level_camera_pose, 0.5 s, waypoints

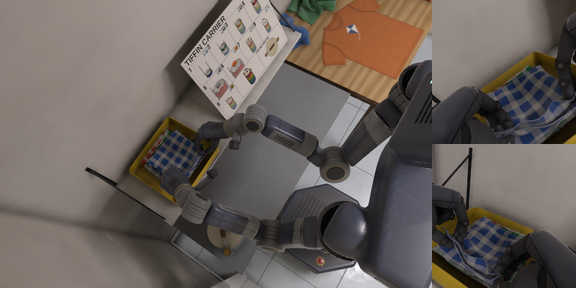R -180 1047 360, -36 86 -36, -90 -23 37, 2, tips 15 38 124, 24 56 125, 6 56 125, -10 40 65, -21 39 59. L -262 1052 271, -9 97 24, 74 23 -64, 2, tips 15 -39 124, 23 -55 125, 6 -56 125, -10 -40 64, -22 -39 57. Base. Camera 1484, -12 93 34, 99 13 0
R455762340464586464410477537002t500500500i500500500m500500500r500500500l500500500 L435763318491597524574523436002t500500500i500500500m500500500r500500500l500500500 B500500500

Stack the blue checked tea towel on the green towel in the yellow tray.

R455761340463586465410477537009t500497500i500502500m500503500 L435763318491596525573524436009t500503500i500496500m500497500r500500501l500500503
